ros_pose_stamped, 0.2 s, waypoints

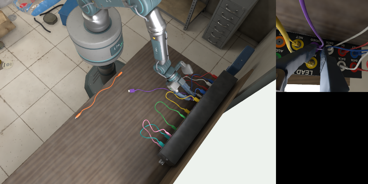R 733 -104 62, 87 -7 -50, 15 98 12, 18. Base. Camera 658 -610 1067, -18 34 -92, 87 50 1
pose: {position: {x: 0.7326, y: -0.1037, z: 0.0624}, orientation: {x: 0.094, y: 0.860, z: 0.014, w: 0.502}}
gripper: {position: 0.0177}
base: {forward: 0.0000, left: 0.0000, turn_left: 0.000}

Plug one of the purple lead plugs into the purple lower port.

pose: {position: {x: 0.7434, y: -0.1190, z: 0.0597}, orientation: {x: 0.094, y: 0.859, z: 0.014, w: 0.502}}
gripper: {position: 0.0000}
base: {forward: 0.0002, left: 0.0008, turn_left: 0.000}
